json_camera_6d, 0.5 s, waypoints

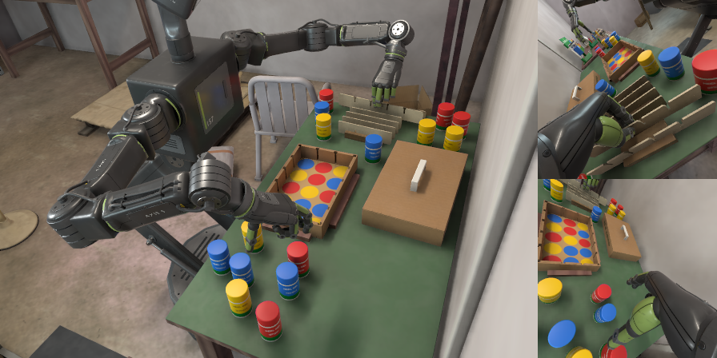R 16 113 855, 10 76 64, 91 -33 24, 96, tips 15 -12 123, 24 105 124, 6 106 125, -10 40 67, -22 39 60. L 355 -244 1398, 7 79 61, 53 -54 65, 0, tips 15 -39 124, 23 -52 126, 6 -53 124, -10 -40 63, -21 -39 57. Base. Camera 821, -10 -76 -65
{"right": {"position": [0.016, 0.113, 0.855], "rotation": [-0.400, -0.562, 0.724, 0.911, -0.334, 0.244], "gripper": 0.096, "thumb": [0.015, -0.012, 0.123], "index": [0.024, 0.105, 0.124], "middle": [0.006, 0.106, 0.125], "ring": [-0.010, 0.040, 0.067], "little": [-0.022, 0.039, 0.060]}, "left": {"position": [0.355, -0.244, 1.398], "rotation": [-0.847, -0.276, 0.455, 0.528, -0.543, 0.653], "gripper": 0.000, "thumb": [0.015, -0.039, 0.124], "index": [0.023, -0.052, 0.126], "middle": [0.006, -0.053, 0.124], "ring": [-0.010, -0.040, 0.063], "little": [-0.021, -0.039, 0.057]}, "base": [0.000, 0.000, 0.000]}

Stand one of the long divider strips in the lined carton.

{"right": {"position": [0.016, 0.113, 0.855], "rotation": [-0.400, -0.562, 0.724, 0.911, -0.333, 0.244], "gripper": 0.096, "thumb": [0.015, -0.012, 0.123], "index": [0.023, 0.106, 0.124], "middle": [0.006, 0.106, 0.125], "ring": [-0.010, 0.040, 0.067], "little": [-0.021, 0.039, 0.060]}, "left": {"position": [0.339, -0.290, 1.339], "rotation": [-0.883, -0.231, 0.409, 0.464, -0.561, 0.685], "gripper": 0.000, "thumb": [0.018, -0.059, 0.117], "index": [0.021, -0.041, 0.121], "middle": [0.006, -0.046, 0.121], "ring": [-0.010, -0.040, 0.059], "little": [-0.021, -0.039, 0.053]}, "base": [0.000, 0.000, 0.000]}
